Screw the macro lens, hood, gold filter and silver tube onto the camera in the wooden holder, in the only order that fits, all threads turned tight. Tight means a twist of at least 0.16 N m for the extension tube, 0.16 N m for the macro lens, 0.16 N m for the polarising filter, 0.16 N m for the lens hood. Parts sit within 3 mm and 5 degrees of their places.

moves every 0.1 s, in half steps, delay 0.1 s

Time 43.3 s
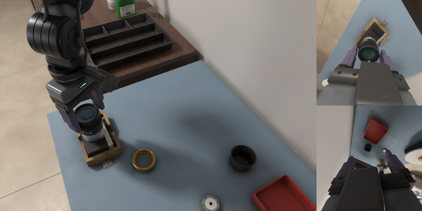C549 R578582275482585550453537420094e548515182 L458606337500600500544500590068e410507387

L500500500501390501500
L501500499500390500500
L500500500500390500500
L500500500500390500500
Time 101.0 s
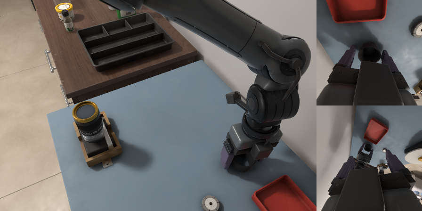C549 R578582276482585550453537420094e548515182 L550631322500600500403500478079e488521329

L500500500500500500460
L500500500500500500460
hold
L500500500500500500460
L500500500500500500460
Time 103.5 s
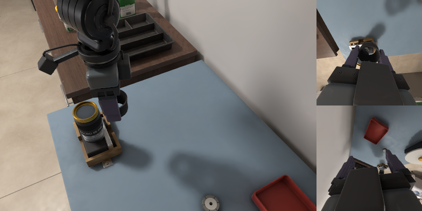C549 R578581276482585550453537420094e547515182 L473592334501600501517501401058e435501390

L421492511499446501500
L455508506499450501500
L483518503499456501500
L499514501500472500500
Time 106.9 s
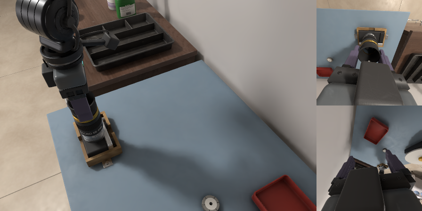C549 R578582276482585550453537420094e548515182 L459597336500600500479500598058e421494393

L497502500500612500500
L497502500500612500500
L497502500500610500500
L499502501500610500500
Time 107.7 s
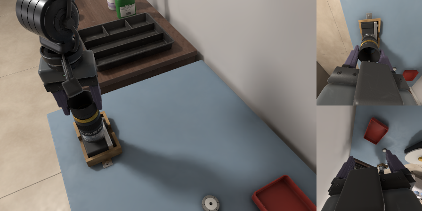C549 R578582275482585550453537420094e547515182 L458597336500600500599500512058e425492394

L500502503500524500500
hold
hold
L501502501500498500512
L501502501500496500500
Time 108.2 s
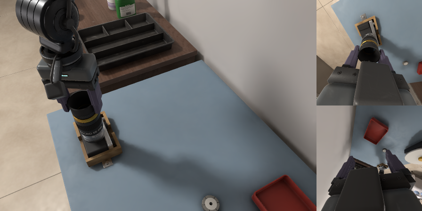C549 R578582275482585550453537420094e547515182 L458597336500600500600500493058e426491394

L500502503500492500500
L500500503500480500500
L500500500500444500500
L500500500500408500500
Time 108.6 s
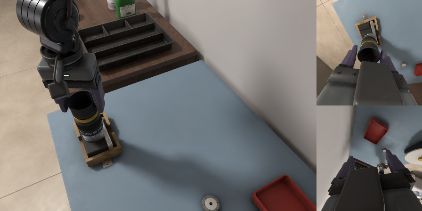C549 R578582275482585550453537420094e547515182 L458597336500600500600500501070e425491394

L500500500500392500500e494502500
L500500500500392500500
L501500499500392500500
L499500499500390500500
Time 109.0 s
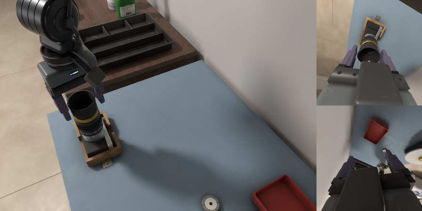C549 R578582276482585550453537420094e548515182 L459597336500600499572500569070e424492394

L500500500500390500500
L500500500500390500500e499502499
L500500500501390501500
L501500501501390501500
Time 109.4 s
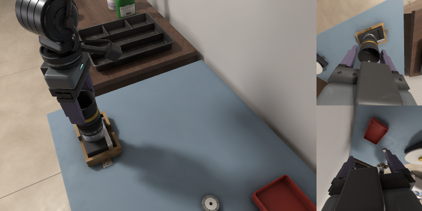C549 R578582275482585550453537420094e548515182 L458597336500600499497501600070e422494393

L500500500500390500500
L499500501500390500500
L500500500500390500500
L500500500500390500500e501502496
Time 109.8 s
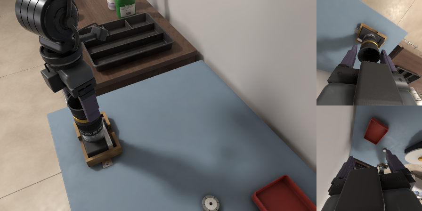C549 R578582276482585550453537420094e548515182 L458597336500600500424500565070e420495393

L500500500500390500500
L500500500500392500500
L499500499501392501500
L501500499501390501500
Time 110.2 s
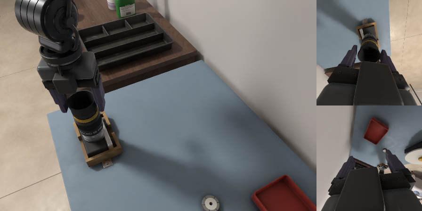C549 R578582276482585550453537420094e548515182 L458597336500600500401500487070e419496393

L501500499500390500500e500502500
L499500501500390500500
L499500501500390500500
L500502500500398500500
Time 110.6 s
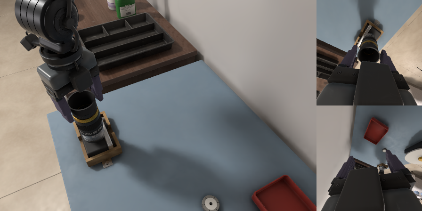C549 R578582276482585550453537420094e547515182 L458597336500600500443500418070e419497392

L500500500500436500500
L500500500
hold
hold
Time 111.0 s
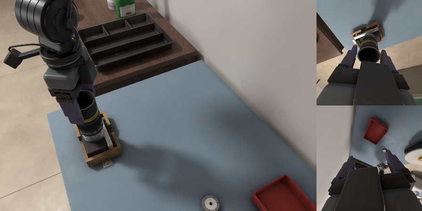C549 R578582276482585550453537420094e547515182 L458597336500600500489500401070e418498392

L500500500500502500482
hold
L500500500500508500500
L500500500500520500500
L500500500500556500500
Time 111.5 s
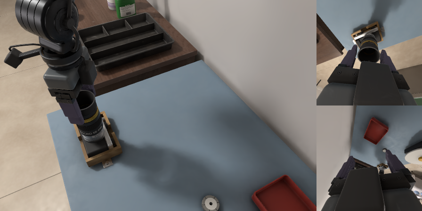C549 R578582276482585550453537420094e547515182 L458597336500600500486500401065e418498392

L500500500500592500500e508492503
L500500500500606500500
L500500500500608500493
L500500500500610500500
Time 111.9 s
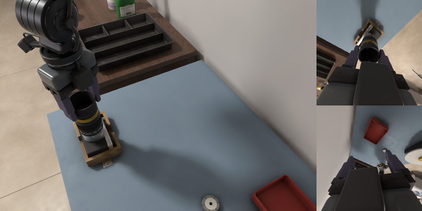C549 R578582276482585550453537420094e547515182 L458597336500600500433500426058e419497392

L500500500500610500500
L500500500500610500500e508492503
L500500500500610500500
L500500500500610500500
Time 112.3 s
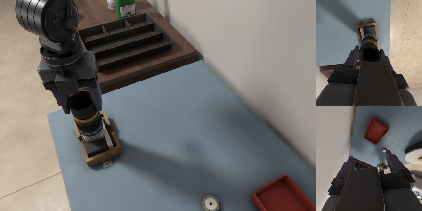C549 R578582276482585550453537420094e547515182 L458597336500600500400500500058e420496393

L500500500500610500500
L500500500500610500500
L500500500500610500500e507490504
L500500500500610500500
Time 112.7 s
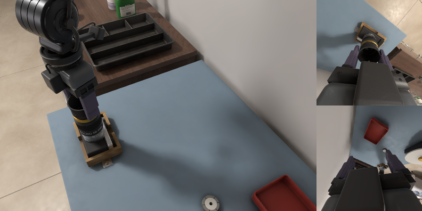C549 R578582276482585550453537420094e547515182 L458597336500600500433500574058e421495393

L500500500500610500500
L500500500500610500500
L500500500500610500500
L500500500500610500500e510492501
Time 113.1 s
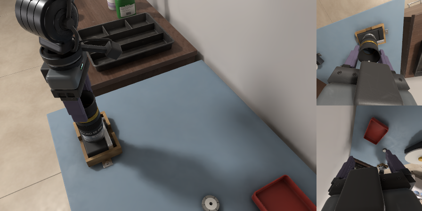C549 R578582275482585550453537420094e547515182 L458597336500600500510500599058e422494393

L500500500500610500500
L500500500499610501500
L500500500500610500500
L500500500500610500500e511492503
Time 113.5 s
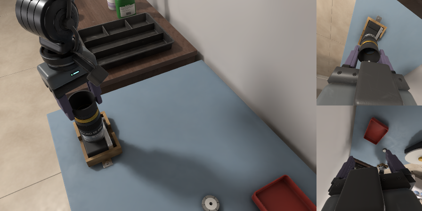C549 R578582276482585550453537420094e547515182 L459597336500600500581500559058e424492394

L500500500500602500500
L500500500500562500500
L500500500500522500500
hold
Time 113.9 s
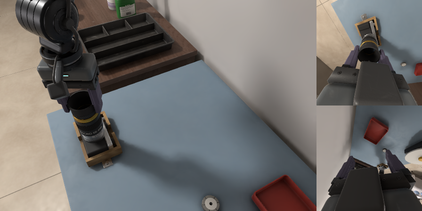C549 R578582276482585550453537420094e548516182 L458597336500600500600500495058e425491394

hold
L500500500500498500512
L500500500500496500500
L500500500500492500500
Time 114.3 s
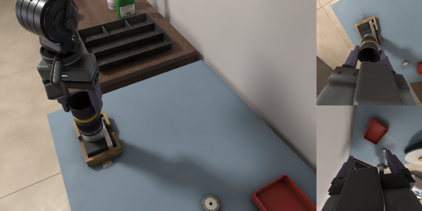C549 R578582275482585550453537420094e548516182 L458597336500600500600500493058e425491394

L500500500500480500500
L500500500500444500500
L500500500500410500500
L500500500500394500500
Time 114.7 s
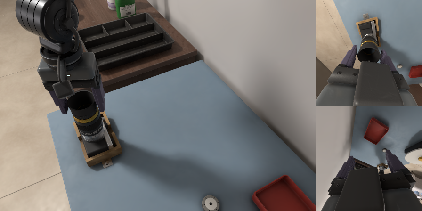C549 R578582275482585550453537420094e548516182 L459597336500600500599500515070e425492394

L500500500500390500500e494502500
L500500500500390500500
L501500501500390500500
L500500500500390500500
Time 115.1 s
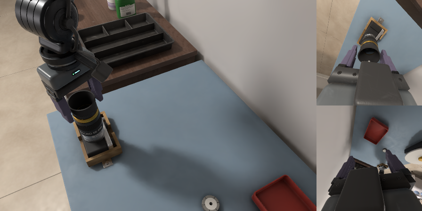C549 R578582276482585550453537420094e547515182 L458597336500600500557500582070e423493393

L499500499500390500500e496502501
L500500500500390500500
L500500500500390500500
L499500499500390500500
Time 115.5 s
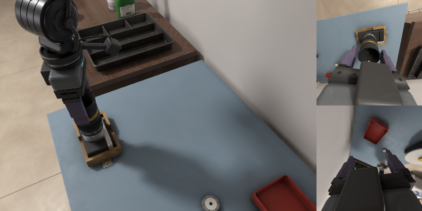C549 R578582275482585550453537420094e547515182 L458597336501600500487500599070e422494393

L500500500500390500500
L500500500500390500500e500502500
L500500500500392500500
L500500500500392500500
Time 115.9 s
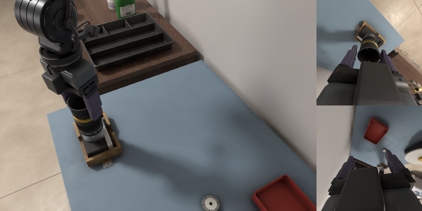C549 R578582275482585550453537420094e548515182 L458597336501600500412500547070e420495393

L500500500499390501500
L500500500500390500500
L500500500500390500500
L500500500500390500500e501502499
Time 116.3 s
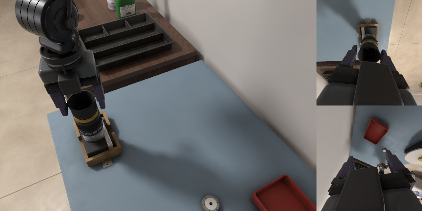C549 R578582276482585550453537420094e548515182 L458597336500600500406500467070e419497392

L500500500500390500500
L503500500500390500500
L499500499499398501500
L500500500500438500500
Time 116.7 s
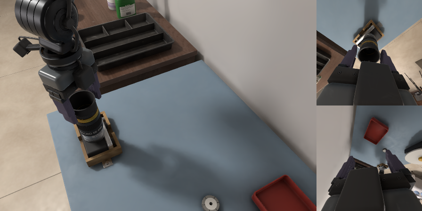C549 R578582276482585550453537420094e548516182 L458597336500600500462500408070e418498392

L499500501500478500500
L500500500
hold
L500500500500502500482
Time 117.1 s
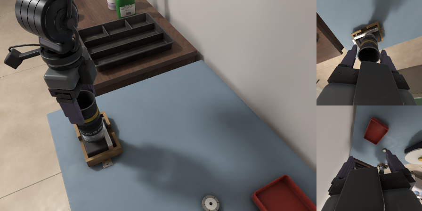C549 R578582276482585550453537420094e548516182 L458597336500600500489500401070e418498392

hold
L500500500500504500500
L500500500500508500500
L500500500500520500500
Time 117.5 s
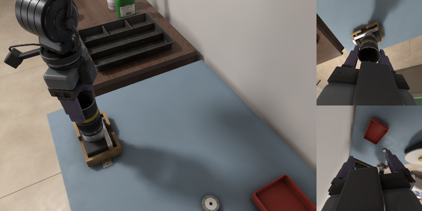C549 R578582276482585550453537420094e548516182 L458597336500600500487500401059e418498392

L500500500500556500500
L500500500500590500492e510492501
L500500500500606500500
L501500499500610500500
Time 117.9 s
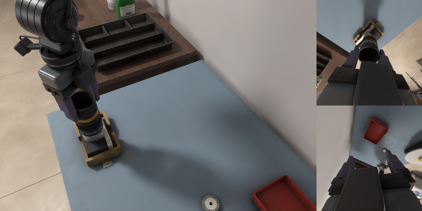C549 R578582276482585550453537420094e548515182 L458597336500600500441500419058e418497392

L501500499500610500500
L500500500500610500500
L500500500500610500500e508492503
L500500500500610500500
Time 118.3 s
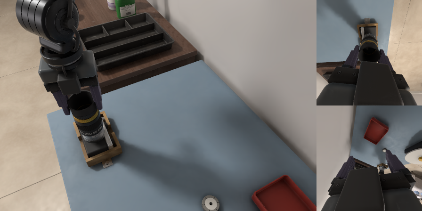C549 R578582276482585550453537420094e547515182 L458597336500600500401500490058e419497392

L500500500500610500500
L500500500500608500500
L500500500500610500500e506494503
L499500499499610499500
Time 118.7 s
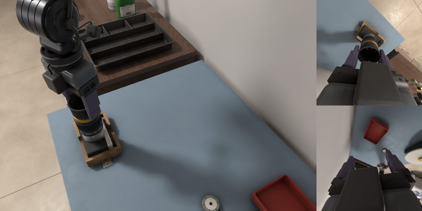C549 R578582276482585550453537420094e547515182 L458597336500600500426500567058e421495393

L499500499499610499500
L499500499500610500500e508492503
L500500500500610500500
L500500500500610500500
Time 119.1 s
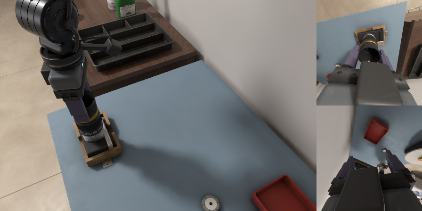C549 R578582275482585550453537420094e547515182 L459597336500600500500500600058e422494393

L499500499500610500500
L500500500499610501500
L500500500499610501500e510490504
L499500499500610500500
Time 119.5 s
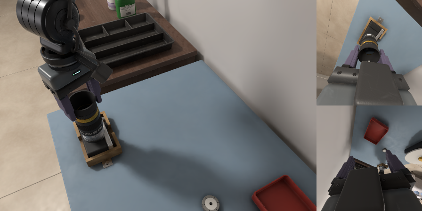C549 R578582276482585550453537420094e547515182 L459597336500600500574500567058e424493393

L500500500500610500500
L500500500499602501500
L500500500499562501500
L500500500500522500500
